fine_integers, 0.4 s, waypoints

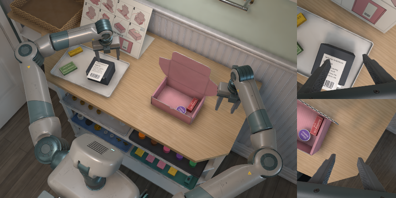R 673 -237 1022, -2 2 -100, 34 -94 -2, 60. L 637 405 988, 13 11 -99, 66 -75 0, 88. Base. Camera -110 -291 2224, 45 27 -85, 54 -84 2
67275,-23671,102221,-30732,-5471,317,6000,63695,40485,98764,-28732,-10911,-2487,8833,0,0,0

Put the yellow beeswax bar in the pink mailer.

67265,-23657,102228,-30732,-5471,321,6000,63407,57508,98493,-26298,-15334,-2356,9591,-5,-6,3
